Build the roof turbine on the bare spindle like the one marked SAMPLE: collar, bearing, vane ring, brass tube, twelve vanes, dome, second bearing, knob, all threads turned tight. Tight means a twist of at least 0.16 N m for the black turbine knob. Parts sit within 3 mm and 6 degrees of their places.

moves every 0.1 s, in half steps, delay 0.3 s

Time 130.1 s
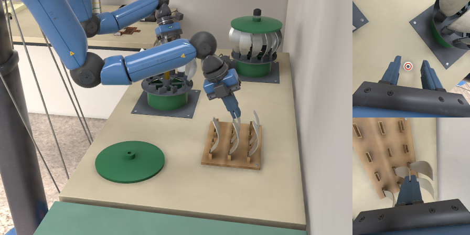C530 R544655525543590493588456484001e440616522 L499662656526587457415499447046e418621636

R500460500
R497446507
R479450539
R462462575498498499500
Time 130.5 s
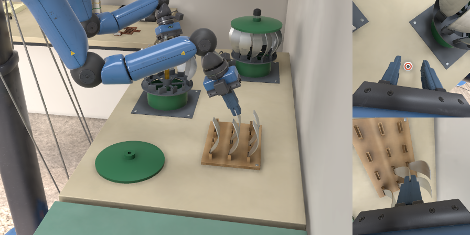C530 R544652525543590493588456484001e441616522 L499662656526587457415499447046e418621636

R452470592498496499500
R448474595499496497500
R448478595501496498500
R450478596501496498500
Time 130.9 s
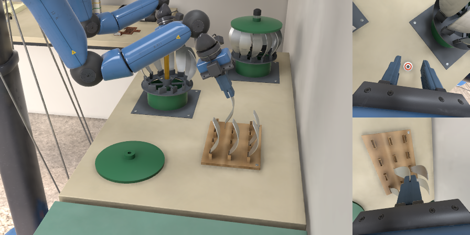C530 R540643533544590493588456485001e440616524 L499662656526587457415499447046e418621636

R451476594501496498500
R451476594500496500500
R450478596500496500500
R450478596501496498500
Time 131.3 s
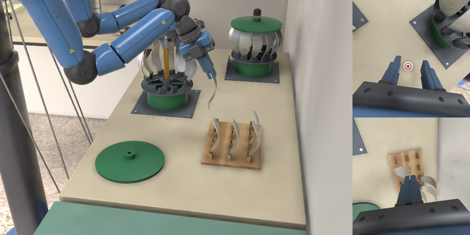C530 R527636557546589494588453488001e434618530 L499662656526587457415499447046e418621636

R456484588501496498500
R464492576
R469502565
R475506552
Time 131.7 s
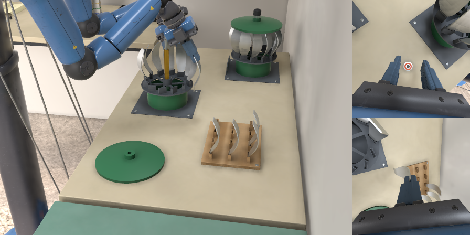C530 R516632578547588495588452491001e432617536 L499662656526587457415499447046e418621636

R485506537
R492502523
R496502509
R497500501
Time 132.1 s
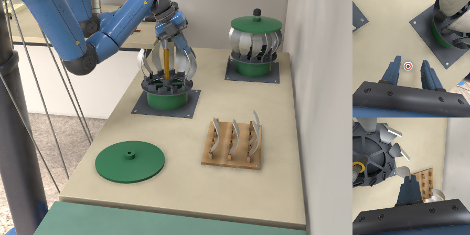C530 R509632591547588495588452491001e431616542 L499662656526587457415499447046e418621636

hold
hold
R500502500
R501506503
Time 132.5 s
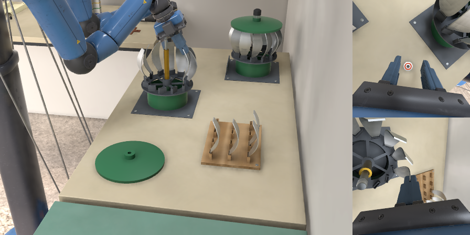C530 R508632593547588496588453491001e431616543 L499662656526587457415499447046e418621636

R501508503
R500510500
R498518499
R498524499
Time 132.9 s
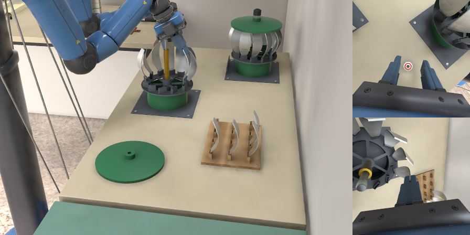C530 R508633593547588496588453491001e431616543 L499662656526587457415499447046e418621636

R500520500
R500514500
hold
hold
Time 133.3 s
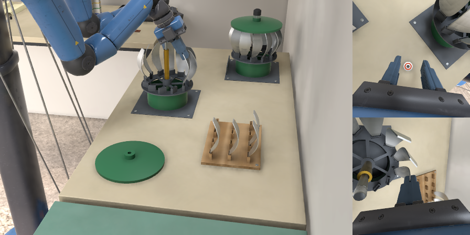C530 R508638593547588496588453491001e430616542 L499662656526587457415499447046e418621636

hold
R503500504500494500500
R505500509500486500500
R508500515500476500500
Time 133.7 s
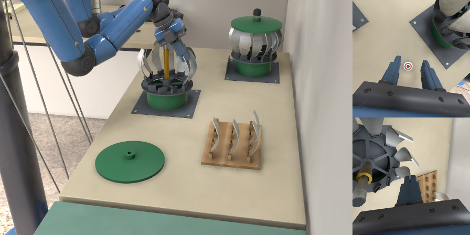C530 R508639593547588496588453491001e430617541 L499662656526587457415499447046e418621636

R510500520500468500500
R511500523500464500500
R510500525500462500500
R510500527500462500500
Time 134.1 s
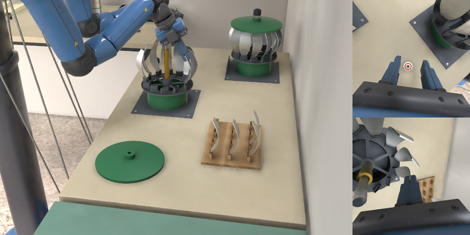C530 R509639595547588500588453501001e430617541 L499662656526587457415499447046e418621636

R508498526502466501500
R504498520502474501500
R501500512500482500512
R500500504
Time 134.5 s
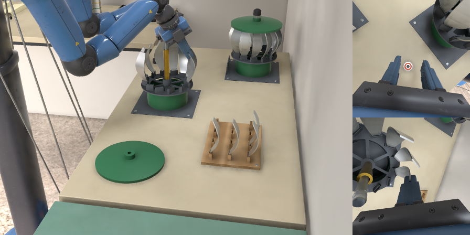C530 R512639601545588515583453528001e431616541 L499662656526587457415499447046e418621636

hold
hold
hold
hold
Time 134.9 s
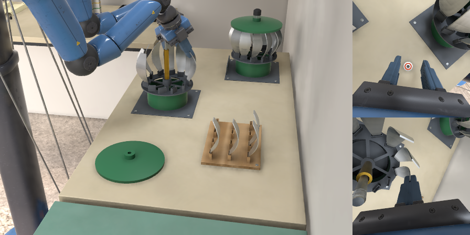C530 R512639603543588520580453537003e432616541 L499662656526587457415499447046e418621636

R500498500
R496490498
R491482491
R490478471500504500500
R494478446499510502500
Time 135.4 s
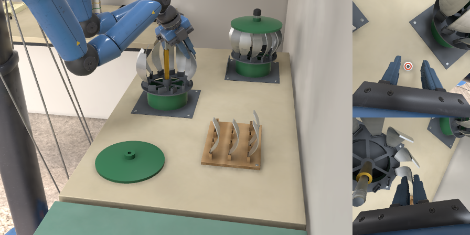C530 R512639603543588520580453537013e432616541 L499662656526587457415499447046e418621636

R506490417499516502500
R514506396500520504500
R519514390500520504500
R519514390499522502500
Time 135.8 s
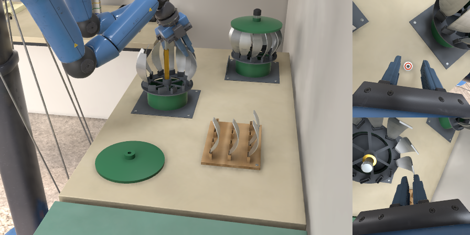C530 R511634595543588518582453533013e431617539 L499662656526586457415499447046e418621636

R519512390499522502500
R519510390499522502500
R518512391497522501500
R519512390497522501500
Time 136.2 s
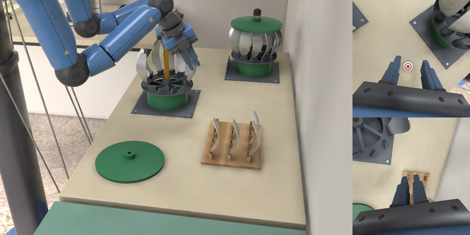C530 R516637570543589511587455519013e428619530 L499662656526587457415499447046e418621636

R519512390497522501500
R519512390498522499500
R519512390498522499500
R518512391498522499500
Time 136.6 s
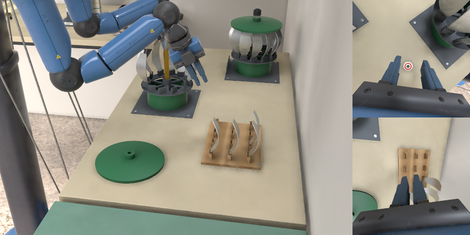C530 R520639546544590503590456505013e425620524 L499662656526586457415499447046e418621636

R516516401498520499500
R515520416498518499500
R509520449
R502518481
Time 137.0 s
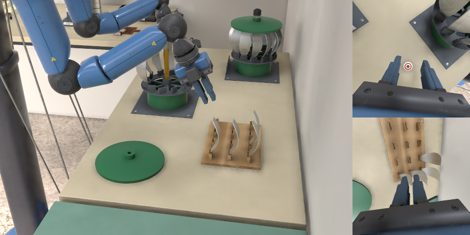C530 R525643522544590496589456490013e426621520 L499662656526587457415499447046e418621636

R500512500
hold
R499498502500502500500
hold
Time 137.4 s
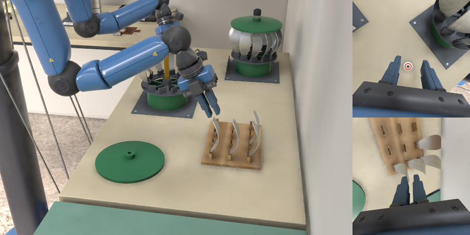C530 R527647513543590493588456485013e426620518 L499662656526587457415499447046e418621636

R501500498500500500500
hold
R500500500
R497506501
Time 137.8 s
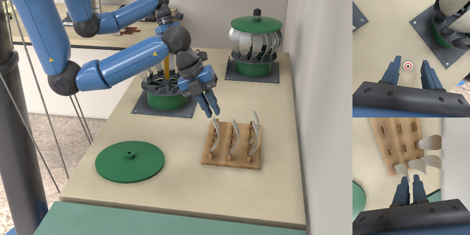C530 R527647513543590492588456484013e426620518 L499662656526587457415499447046e418621636

R497516501
R501528498
R506534496
R508528497
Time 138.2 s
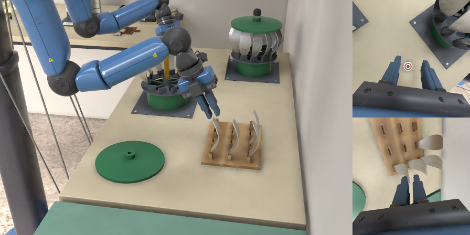C530 R527648513543590492588456484013e426621518 L499662656526587457415499447046e418621636

R507516499
R504506500
hold
hold
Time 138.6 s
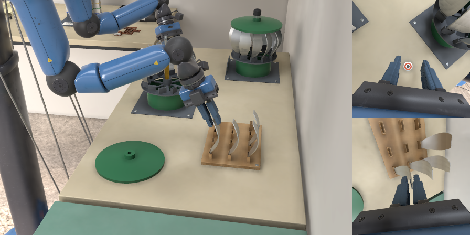C530 R528654513543590492588456484013e425621518 L499662656526587457415499447046e418621636

R498500499500500500487
R500500500
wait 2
R500498500
R500492500
